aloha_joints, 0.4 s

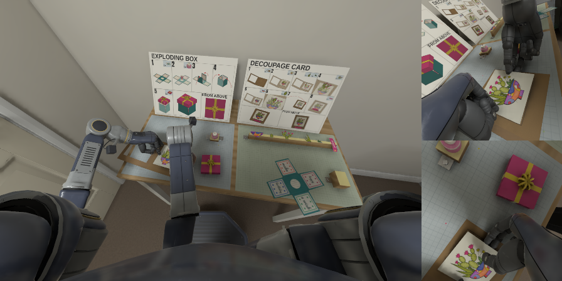R joints -95 64 84 88 -58 -88 118, 381 144 26, 26 66 -71, -19 -68 -70, 14, tips 15 32 124, 24 61 125, 6 62 125, -10 40 66, -21 39 59. L joints 73 43 -71 84 88 -89 -56, 415 241 14, -18 -27 -95, -46 87 -16, 0, tips 21 -44 80, 17 -47 124, 6 -44 74, -10 -40 66, -22 -38 60. Torso joints 532. Base. Head 0 56. Camera 102 2 581, 56 0 -83, 0 -100 0
[1.279, 0.746, -1.233, 1.474, 1.541, -1.560, -0.970, 0.00, 0.021, -0.044, 0.080, 0.017, -0.047, 0.124, 0.006, -0.044, 0.074, -0.010, -0.040, 0.066, -0.022, -0.038, 0.060, -1.654, 1.122, 1.463, 1.529, -1.017, -1.540, 2.059, 0.15, 0.015, 0.032, 0.124, 0.024, 0.061, 0.125, 0.006, 0.062, 0.125, -0.010, 0.040, 0.066, -0.021, 0.039, 0.059, 0.532, 0.000, 0.000, 0.000, 0.000, 0.977]

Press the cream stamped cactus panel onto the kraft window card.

[1.278, 0.742, -1.239, 1.467, 1.534, -1.558, -0.976, 0.00, 0.021, -0.044, 0.081, 0.016, -0.053, 0.125, 0.006, -0.044, 0.074, -0.010, -0.040, 0.066, -0.022, -0.038, 0.060, -1.669, 1.125, 1.459, 1.587, -1.022, -1.571, 2.026, 0.18, 0.015, 0.032, 0.124, 0.024, 0.061, 0.126, 0.007, 0.069, 0.127, -0.010, 0.040, 0.066, -0.021, 0.039, 0.059, 0.531, 0.000, 0.000, 0.000, 0.000, 0.977]
